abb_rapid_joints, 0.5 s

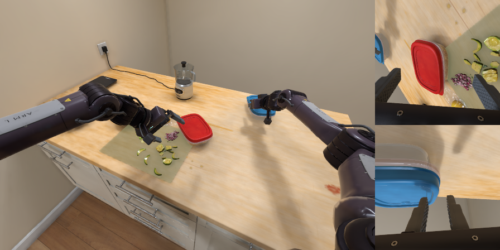R joints 60 58 -59 45 -31 -5 76, 712 -623 83, 76 -19 -62, 24 97 0, 28. L joints 96 18 -97 82 -43 11 159, 581 -122 169, 19 -64 -75, 9 77 -63, 110. Torso joints 787. Camera 136 -32 595, 70 -26 -66, -34 -94 0
T_ROB_R: MoveAbsJ [60.0,58.5,-58.5,44.8,-30.7,-4.9,75.5], vmax, fine, tool0;
T_ROB_R: g_MoveTo 27.9;
T_ROB_L: MoveAbsJ [95.7,18.2,-97.4,81.6,-43.1,11.2,158.5], vmax, fine, tool0;
T_ROB_L: g_MoveTo 110.0;
Set_torso [786.8];

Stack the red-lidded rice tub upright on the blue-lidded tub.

T_ROB_R: MoveAbsJ [59.6,58.3,-58.5,44.7,-30.1,-5.0,75.6], vmax, fine, tool0;
